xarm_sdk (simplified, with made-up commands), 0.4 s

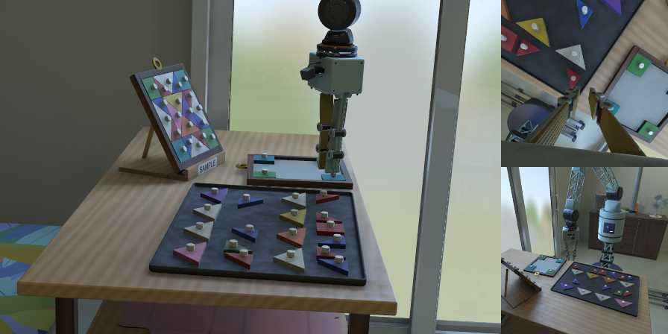R 756 -183 845, 0 -1 -100, 41 -91 1, 25. Camera 863 1669 1293, 4 -97 -25, -100 -5 4
arm.set_servo_cartesian([756.3, -182.8, 845.2, 179.4, 0.2, 24.0])
arm.set_gripper_position(119)

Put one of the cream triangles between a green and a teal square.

arm.set_servo_cartesian([774.3, -86.9, 844.6, 180.1, -0.2, 30.2])
